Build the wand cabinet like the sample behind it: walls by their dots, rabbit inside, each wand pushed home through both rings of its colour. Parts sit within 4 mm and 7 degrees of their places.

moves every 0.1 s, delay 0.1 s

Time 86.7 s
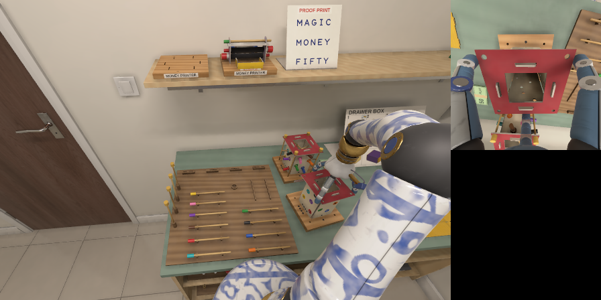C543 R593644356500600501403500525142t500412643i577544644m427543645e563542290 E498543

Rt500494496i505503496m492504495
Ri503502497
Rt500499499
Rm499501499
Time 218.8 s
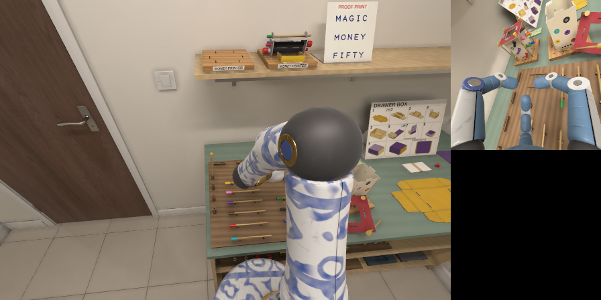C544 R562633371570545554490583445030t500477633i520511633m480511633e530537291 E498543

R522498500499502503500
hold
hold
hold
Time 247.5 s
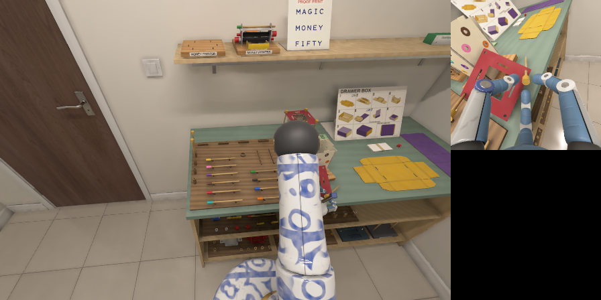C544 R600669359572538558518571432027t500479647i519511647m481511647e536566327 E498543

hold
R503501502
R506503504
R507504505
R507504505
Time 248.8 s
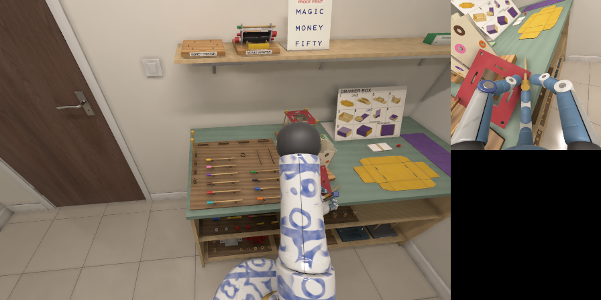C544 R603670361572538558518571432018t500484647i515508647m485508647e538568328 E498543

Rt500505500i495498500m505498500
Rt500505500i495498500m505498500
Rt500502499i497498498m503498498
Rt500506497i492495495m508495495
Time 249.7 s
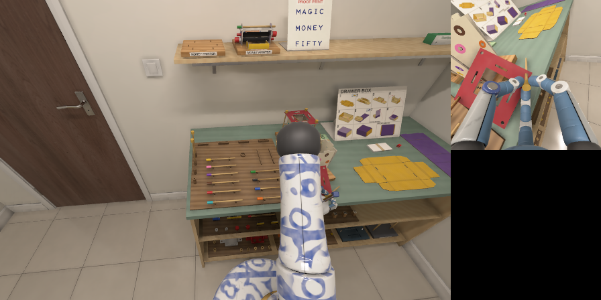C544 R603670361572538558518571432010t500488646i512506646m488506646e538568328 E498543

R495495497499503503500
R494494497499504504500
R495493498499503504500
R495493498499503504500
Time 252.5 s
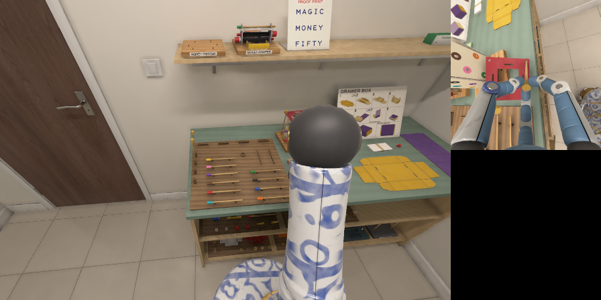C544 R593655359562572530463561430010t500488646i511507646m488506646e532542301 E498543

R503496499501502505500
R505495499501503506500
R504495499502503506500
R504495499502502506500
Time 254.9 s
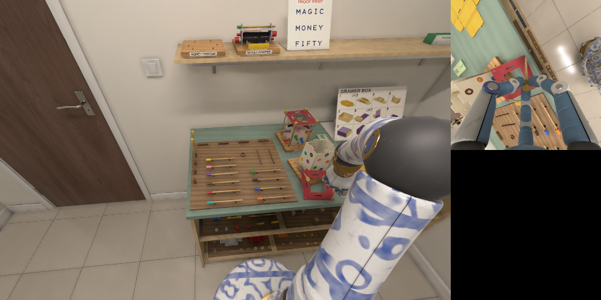C544 R602645357531592524420539454010t500489646i511507646m488507646e552537286 E498543

R498491498500500500500
R497491497
R496492497
R497495499
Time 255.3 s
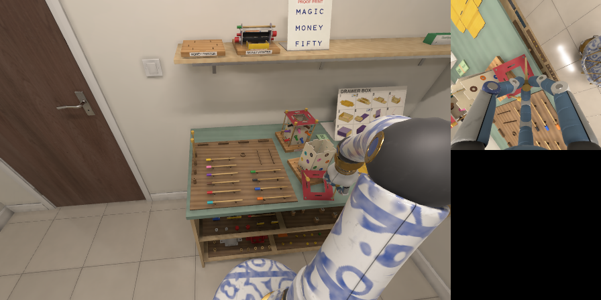C543 R601642356531592524420539454010t500489646i511507646m488507646e551536283 E498543

R499498500
hold
hold
R499491500
R496484501500501501500
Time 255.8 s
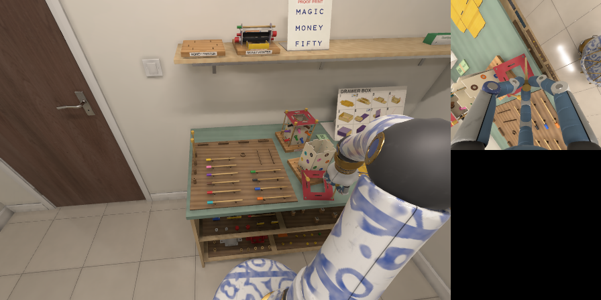C544 R601641356531592524420539454010t500489646i511507646m488507646e550535282 E498543

R482485504500503502500i487493493m514493492
R467490509499504503500
R454493512499504504500
R448495513499505505500
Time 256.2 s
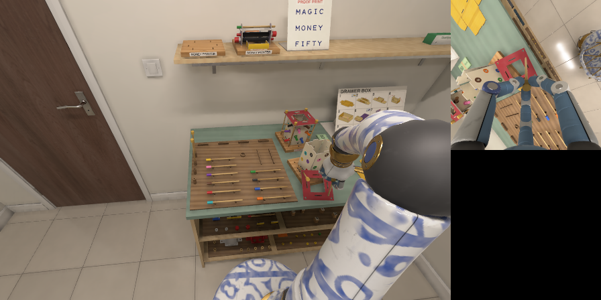C544 R591635358529593522417536458010t500489646i512507646m488507646e546534280 E498543

R447496513499505505500
R446496514499505505500
R446495514499505505500
R445495514499506506500
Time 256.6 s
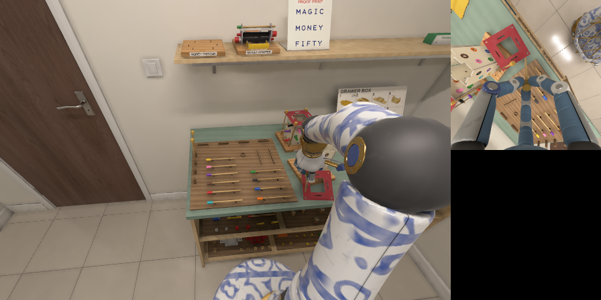C544 R567633364524595519412530464010t500489646i512507646m488507646e541534282 E498543

R446496514499506506500
R446496514498506505500
R446496514498506505500
R446497514499506506500
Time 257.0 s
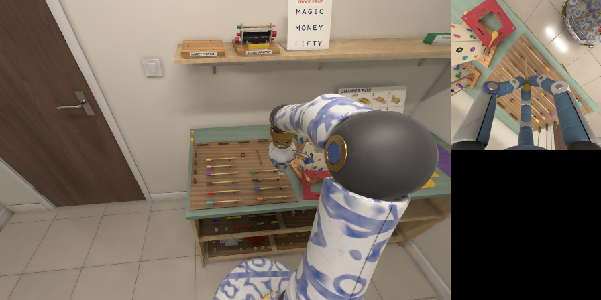C544 R544631369519597515407522472010t500489646i512507646m488507646e537536288 E498543

R447497514499506506500
R447497514498506505500
R445498514498506505500
R445498514498506505500
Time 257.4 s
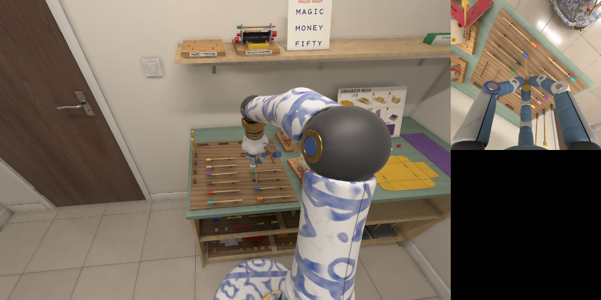C543 R520630375513599511403515480010t500489646i512507646m488507646e532540297 E498543

R447498514499505505500
R446498514499505505500
R445498514498506505500
R445497514498506505500
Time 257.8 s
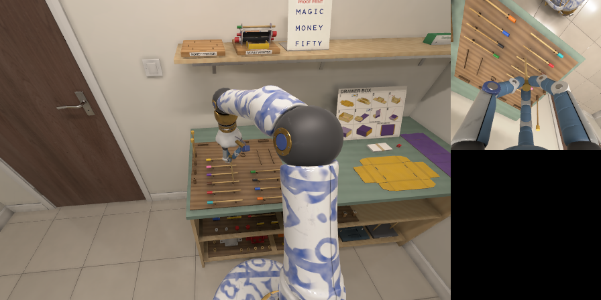C544 R496629381507600507401507488010t500489646i512507646m488507646e524547307 E498543

R446496514498505504500
R447496513499505504500
R449497513499505504500
R455499512499505504500
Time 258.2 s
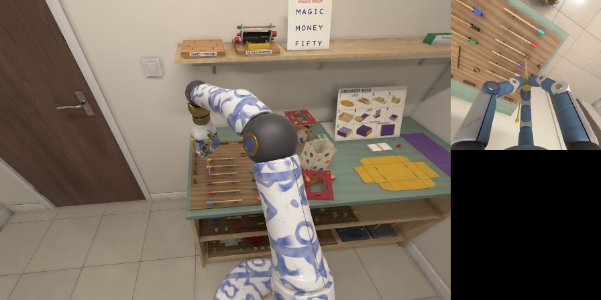C544 R473628386502600504400502496010t500489646i512507646m488507646e513558317 E498543

R469504509499504503500
R485508505499502502500
R495506502500501502500
hold
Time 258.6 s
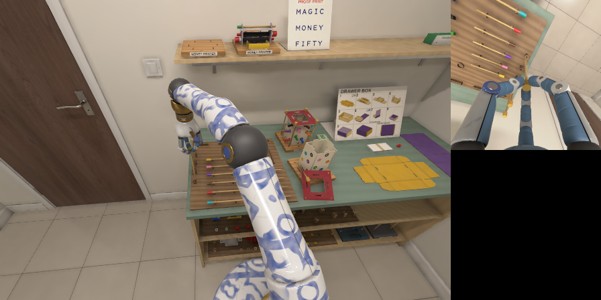C544 R461630389498600501400498501010t500489646i512507646m488507646e507566321 E498543

hold
hold
R500502500
R500504499
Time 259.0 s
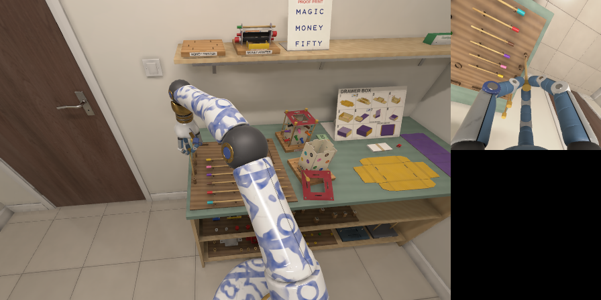C544 R461630390497600502400497501010t500489646i512507646m488507646e507566321 E498543

R500505499
R501504500
hold
R500501500t500509495m514491491
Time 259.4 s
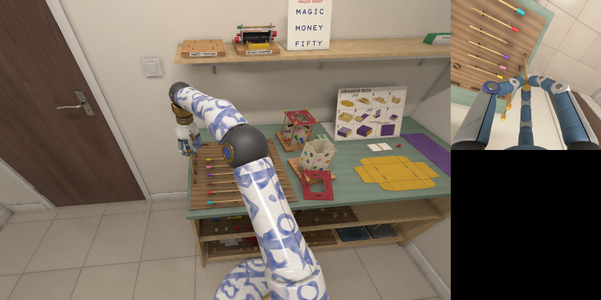C544 R461632389498600502400498501010t500489646i512507646m488507646e508565321 E498543

hold
hold
hold
Ri486494492m513492492
R501501499
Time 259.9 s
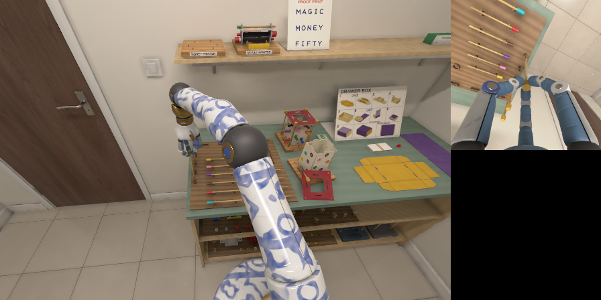C544 R461632389497600502400497501010t500488646i512507646m489506646e508565321 E498543

R501502499
R500502499
R500502499
R500502499
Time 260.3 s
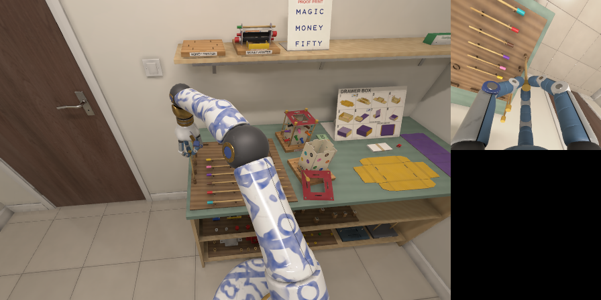C544 R461633389498600502400497501010t500488646i511507646m488506646e508565320 E498543

R500502500
R500502500
R500503500
R500504500
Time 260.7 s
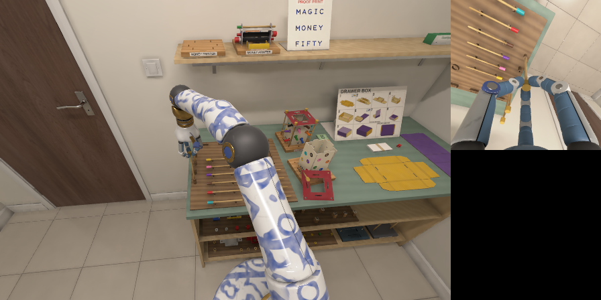C544 R461634389498600502400498501010t500488646i511507646m488506646e508565321 E498543

R500505500
R501505500
R501505500
R500505500
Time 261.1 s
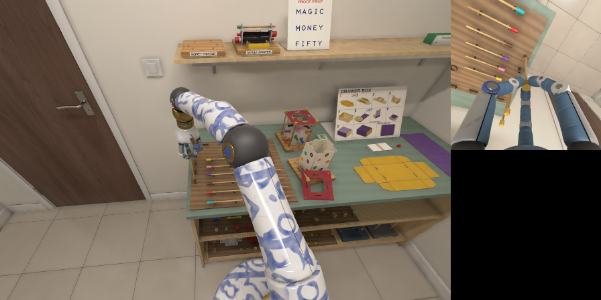C544 R461636389498600502400498501010t500488646i511507646m488506646e508565321 E498543

R500506500
R500506500i487494493m514493492
R500505500
R500505500
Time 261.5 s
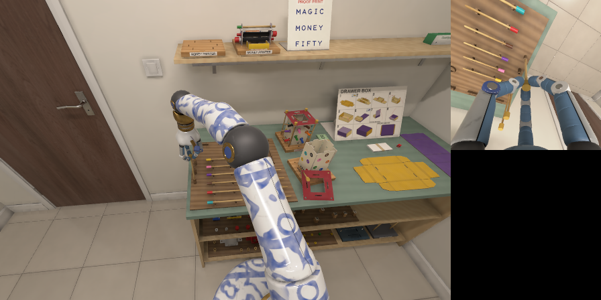C544 R461639389498600502400498501010t500488646i511507646m488506646e508566321 E498543

R500505500
R500505500
hold
R501501499
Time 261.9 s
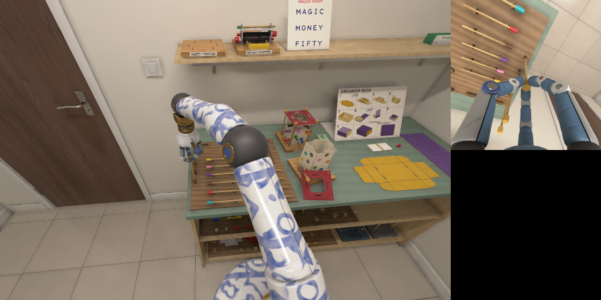C544 R461641389498600502400497501010t500488646i511507646m488506646e508566321 E498543

hold
R500500500
hold
hold
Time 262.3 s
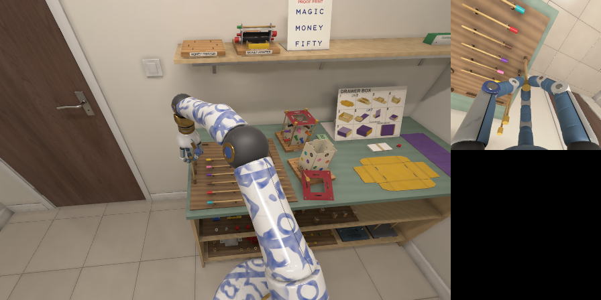C544 R461641389497600502400497501010t500488646i511507646m488506646e508566321 E498543

Rt500507497i490495495m511495495
Rt500502499i497498498m504498498
Rt500499500i501500500m499500500
Rt500499500i501501500m499500500
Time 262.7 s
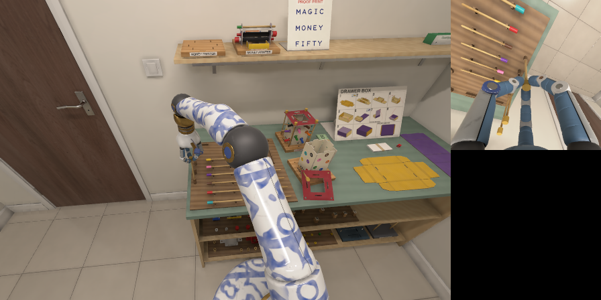C544 R461641389498600502400497501012t500487646i513507646m488507647e508566321 E498543

Rt500498500i501501500m498501500
Rt500498500i501501500
Rt500494500i504503500m495503500
Rt500490500i508505500m492505500
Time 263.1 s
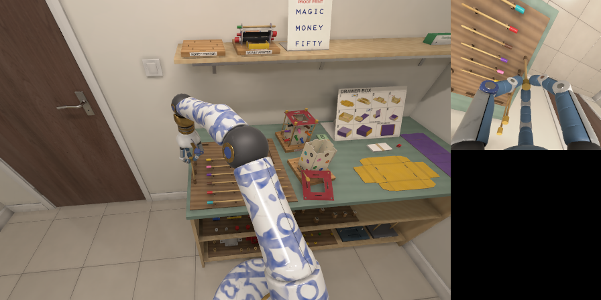C544 R461641389498600502400497501017t500484647i515508647m485508647e508566321 E498543

hold
hold
Rt500498500
hold
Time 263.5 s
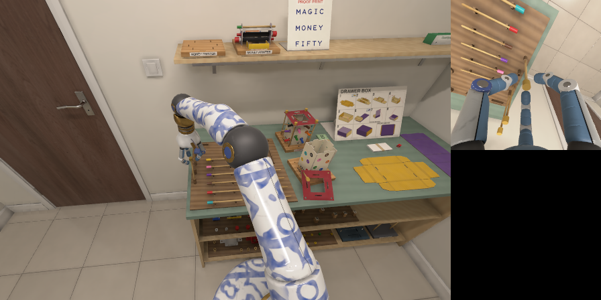C544 R461641389498600502400497501034t500475647i521513647m478512647e508566321 E498543

R500498500
R501488500499501500500
R503480500497502502500
R514485499491507507500
R527496497484512512500
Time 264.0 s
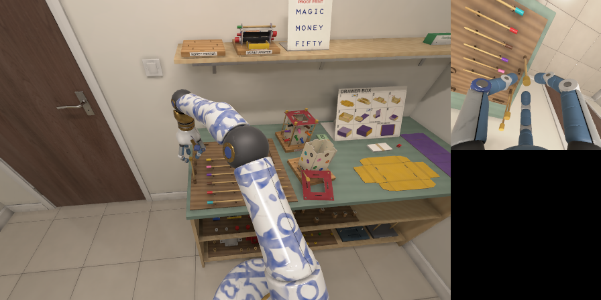C543 R462636389495600498400495504034t500475647i522513647m478512647e511566323 E498543

R539505495481516514500
R544509493482517515500t500502500i498499500m502499500
R546510492482519516500t500503499i496497498m505497498
R547509492482520516500t500501500i499499500m502499500
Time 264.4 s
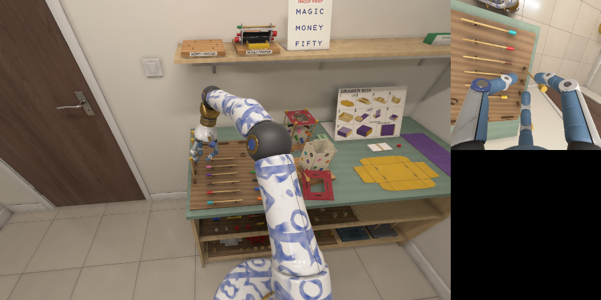C544 R478638386472593477407479530032t500476647i521512647m479512647e529566326 E498543

R546509492483521515500
R545509491484523516500m499501501
R544509491485525516500
R545509491485526516500
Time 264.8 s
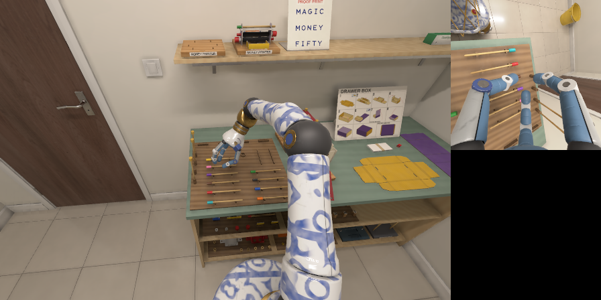C544 R497642382443577471429471564030t500477646i520512646m480511647e550566325 E498543

R544508491486527515500
R543508491486528515500
R542507490487530515500
R541507489488531515500
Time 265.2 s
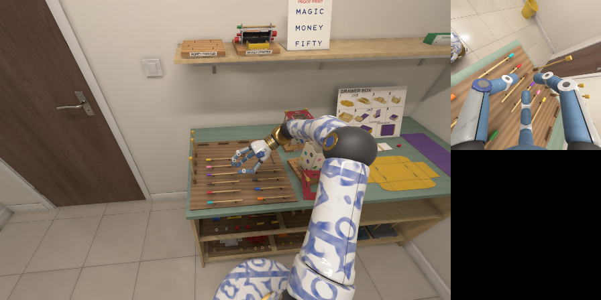C544 R515645379418555486468476592031t500477646i520512647m480512647e568566318 E498543

R541507489488532514500
R541508489488533514500
R541507489489534513500
R541507488489534512500
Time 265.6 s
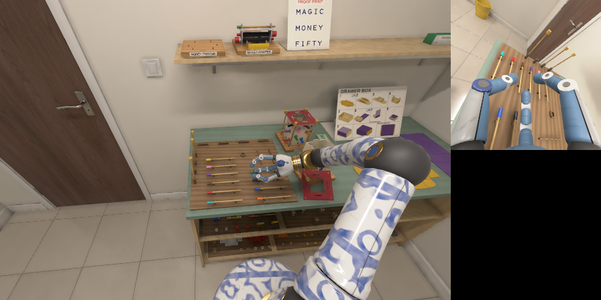C544 R532648376410537522520491598031t500477646i520512647m480512647e583564305 E498543

R540507488489535512500
R540507489490535511500
R539506489490535510500
R539506489490536510500
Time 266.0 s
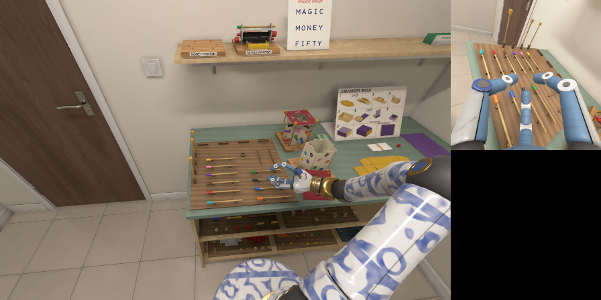C544 R551650372426529561566513574031t500477646i520512647m480512647e591561291 E498543

R539506489490536509500
R540506489490536509500
R540505488490536509500
R540505489489536508500
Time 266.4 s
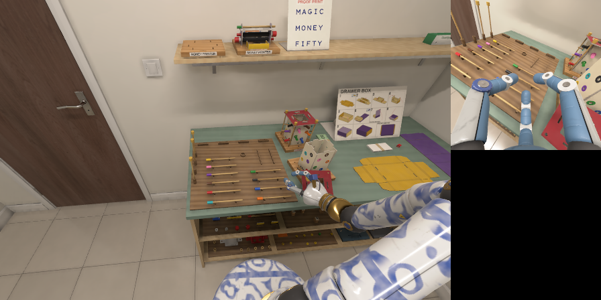C543 R569653367463533587591533527031t500477646i520512647m480512647e591557282 E498543

R536505492489536507500
R531504496490535507500
R520505503493526505500
R509505509496515502500
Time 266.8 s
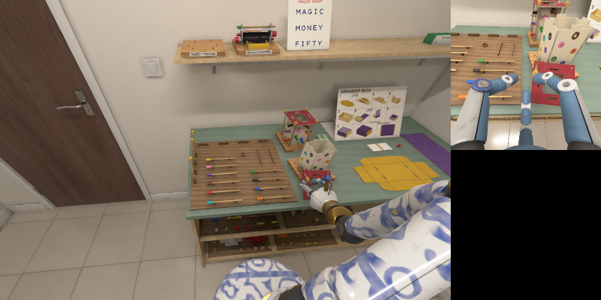C543 R585656364504544590587543475031t500477646i520512647m480512647e584551283 E498543

R502503509498507501500
hold
hold
hold
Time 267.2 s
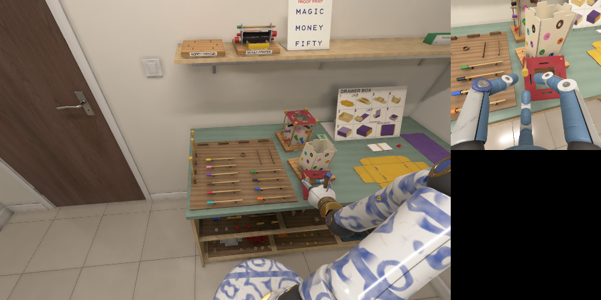C543 R586657366511547588583544466031t500477647i520512647m480512647e582551286 E498543

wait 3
R500499501
hold
R500500501
hold
hold
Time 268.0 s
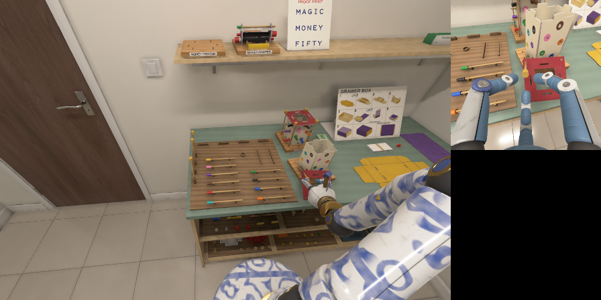C544 R586657367511547588583544466031t500477647i520512647m480512647e582551286 E498543

R500504508501500500500t500501499i498499499m502498499
R501509516t500505498i493496497m507496497
R502510518501501499500t500501499i498499499m502499499
R502508516t500504499i495497498m505497498
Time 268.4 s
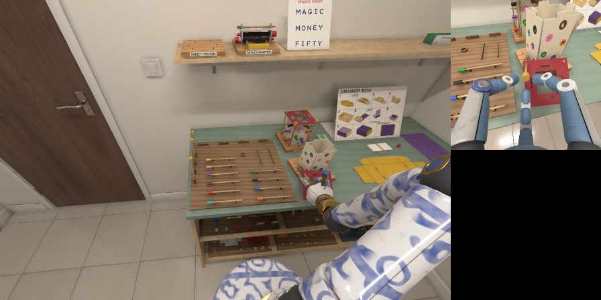C544 R586660372512545588583544466022t500479645i516509645m484509645e584555291 E498543

R501507513t500507498i492495496m508495496
R501506511t500509497i490494495m510494495
R501503506t500496502i505503503m494503503
Rt500493503i509506505m491506505
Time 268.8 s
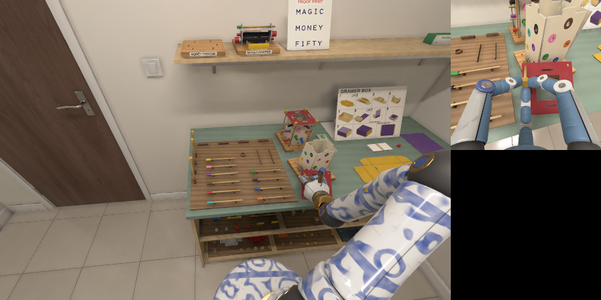C544 R587662377512545588583544466010t500485644i511506642m490506643e585558294 E498543

R500500500t500492504i511507506
Rt500502501i499500502m502499501
Rt500505500i495497500
Rt500507499i493496499m505497499
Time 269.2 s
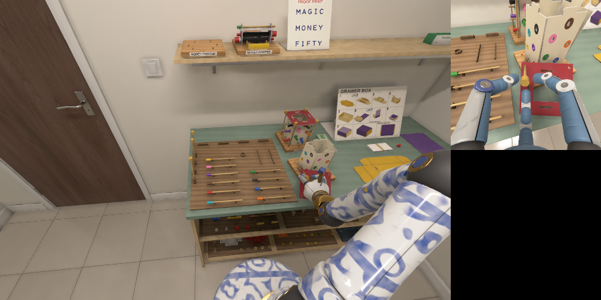C544 R587662377512545588583544466022t500481647i517510648m485509647e585558295 E498543

Rt500506500i494496499m505497500
Rt500505500i495497499
Rt500500499i499499500m504497500
Rt500499499m505497499
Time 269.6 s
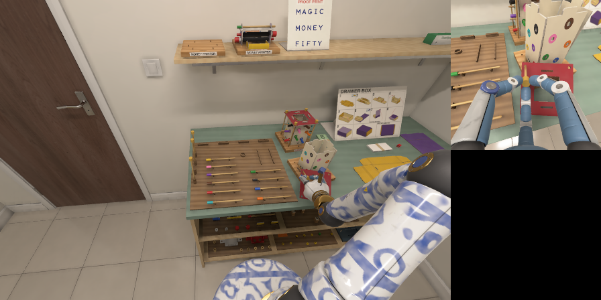C544 R587662377512545588583544466012t500485647i513508647m489506647e585558295 E498543

Rt500502499i498498499m501499499
Rt500508498i492496496m505497497
Rt500511496i488494493m509495494
hold
Rt500508496i489493494
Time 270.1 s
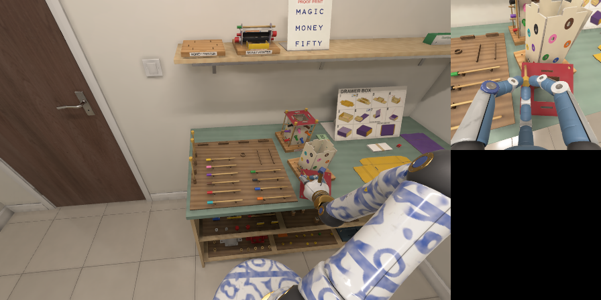C544 R587662377512545588583544466010t500487646i512507647m490506646e585558294 E498543

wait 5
R500500499
hold
hold
hold
Rt500504499i495496498m505497498
Rt500499500i499500500m501500500
Ri501500500m499500500
Rt500499499i501501499m499501499
Rt500498499i502501499m498501499
